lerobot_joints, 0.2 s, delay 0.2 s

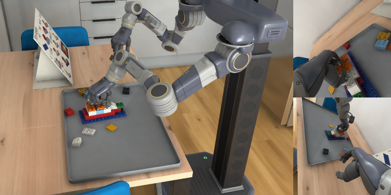R joints 81 46 -56 115 75 -100 -29, 382 -290 141, 0 0 -100, 70 71 0, 36, tips 15 21 124, 23 73 126, 6 72 126, -10 40 66, -21 39 60. L joints 10 69 -86 84 32 -84 79, 538 -23 57, 0 0 -100, -100 -8 0, 8, tips 18 -30 107, 18 -62 108, 6 -45 62, -10 -43 56, -22 -42 50. Torso joints 498. Base. Camera 664 1242 907, -21 -81 -54, -97 24 2
{"right_j1.pos": 81.0, "right_j2.pos": 45.8, "right_j3.pos": -56.1, "right_j4.pos": 115.5, "right_j5.pos": 75.3, "right_j6.pos": -100.2, "right_j7.pos": -29.1, "right_grip.pos": 38, "right_thumb_x.pos": 15.2, "right_thumb_y.pos": 21.2, "right_thumb_z.pos": 124.5, "right_index_x.pos": 23.2, "right_index_y.pos": 72.9, "right_index_z.pos": 125.6, "right_middle_x.pos": 6.2, "right_middle_y.pos": 72.4, "right_middle_z.pos": 125.6, "right_ring_x.pos": -9.6, "right_ring_y.pos": 40.1, "right_ring_z.pos": 65.8, "right_little_x.pos": -21.3, "right_little_y.pos": 38.7, "right_little_z.pos": 59.7, "left_j1.pos": 9.6, "left_j2.pos": 69.0, "left_j3.pos": -85.9, "left_j4.pos": 83.7, "left_j5.pos": 32.4, "left_j6.pos": -83.6, "left_j7.pos": 79.0, "left_grip.pos": 8, "left_thumb_x.pos": 17.7, "left_thumb_y.pos": -30.4, "left_thumb_z.pos": 106.9, "left_index_x.pos": 18.2, "left_index_y.pos": -61.8, "left_index_z.pos": 108.0, "left_middle_x.pos": 6.4, "left_middle_y.pos": -45.2, "left_middle_z.pos": 62.3, "left_ring_x.pos": -10.1, "left_ring_y.pos": -42.5, "left_ring_z.pos": 55.5, "left_little_x.pos": -22.0, "left_little_y.pos": -42.0, "left_little_z.pos": 50.4, "t1.pos": 498.5, "forward.pos": 0.0, "left.pos": 0.0, "turn_left.pos": 0.0}

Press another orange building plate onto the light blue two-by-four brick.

{"right_j1.pos": 81.0, "right_j2.pos": 45.9, "right_j3.pos": -56.1, "right_j4.pos": 115.5, "right_j5.pos": 75.3, "right_j6.pos": -100.2, "right_j7.pos": -29.1, "right_grip.pos": 38, "right_thumb_x.pos": 15.1, "right_thumb_y.pos": 21.4, "right_thumb_z.pos": 124.5, "right_index_x.pos": 23.5, "right_index_y.pos": 73.2, "right_index_z.pos": 125.9, "right_middle_x.pos": 6.1, "right_middle_y.pos": 72.3, "right_middle_z.pos": 125.6, "right_ring_x.pos": -9.6, "right_ring_y.pos": 40.1, "right_ring_z.pos": 65.4, "right_little_x.pos": -21.2, "right_little_y.pos": 38.6, "right_little_z.pos": 59.5, "left_j1.pos": 9.4, "left_j2.pos": 69.0, "left_j3.pos": -85.7, "left_j4.pos": 82.5, "left_j5.pos": 32.5, "left_j6.pos": -82.9, "left_j7.pos": 78.3, "left_grip.pos": 0, "left_thumb_x.pos": 18.4, "left_thumb_y.pos": -38.9, "left_thumb_z.pos": 102.4, "left_index_x.pos": 19.9, "left_index_y.pos": -52.1, "left_index_z.pos": 103.4, "left_middle_x.pos": 6.4, "left_middle_y.pos": -45.2, "left_middle_z.pos": 62.2, "left_ring_x.pos": -10.4, "left_ring_y.pos": -42.0, "left_ring_z.pos": 55.8, "left_little_x.pos": -21.6, "left_little_y.pos": -42.0, "left_little_z.pos": 50.4, "t1.pos": 498.4, "forward.pos": 0.0, "left.pos": 0.0, "turn_left.pos": 0.0}
